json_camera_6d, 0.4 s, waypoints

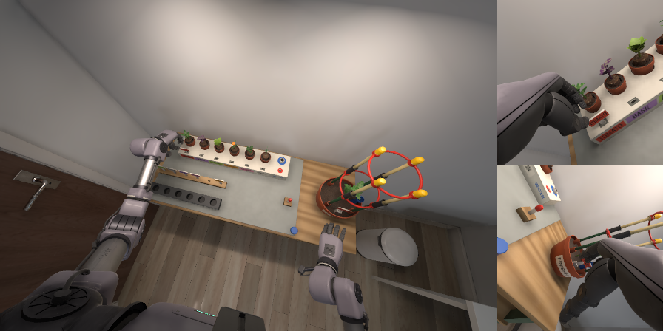R 333 311 686, 55 22 81, 12 -97 19, 96, tips 15 -12 123, 26 105 124, 5 106 125, -16 106 122, -40 102 103. L -370 -110 881, 4 28 96, -30 92 -26, 15, tips 15 -32 124, 22 -62 126, 5 -61 125, -11 -41 66, -27 -37 59. Base. Camera 924, 0 -40 -92
{"right": {"position": [0.333, 0.311, 0.686], "rotation": [-0.827, 0.008, 0.562, 0.119, -0.975, 0.189], "gripper": 0.096, "thumb": [0.015, -0.012, 0.123], "index": [0.026, 0.105, 0.124], "middle": [0.005, 0.106, 0.125], "ring": [-0.016, 0.106, 0.122], "little": [-0.040, 0.102, 0.103]}, "left": {"position": [-0.370, -0.110, 0.881], "rotation": [0.954, 0.273, -0.122, -0.296, 0.920, -0.255], "gripper": 0.015, "thumb": [0.015, -0.032, 0.124], "index": [0.022, -0.062, 0.126], "middle": [0.005, -0.061, 0.125], "ring": [-0.011, -0.041, 0.066], "little": [-0.027, -0.037, 0.059]}, "base": [0.000, 0.000, 0.000]}

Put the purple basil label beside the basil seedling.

{"right": {"position": [0.333, 0.311, 0.686], "rotation": [-0.827, 0.008, 0.563, 0.119, -0.975, 0.189], "gripper": 0.096, "thumb": [0.015, -0.012, 0.123], "index": [0.026, 0.105, 0.124], "middle": [0.005, 0.106, 0.125], "ring": [-0.016, 0.106, 0.122], "little": [-0.040, 0.102, 0.103]}, "left": {"position": [-0.370, -0.050, 0.844], "rotation": [0.954, 0.273, -0.125, -0.297, 0.920, -0.256], "gripper": 0.015, "thumb": [0.015, -0.032, 0.124], "index": [0.022, -0.062, 0.126], "middle": [0.005, -0.062, 0.125], "ring": [-0.012, -0.041, 0.066], "little": [-0.027, -0.038, 0.059]}, "base": [0.000, 0.000, 0.000]}
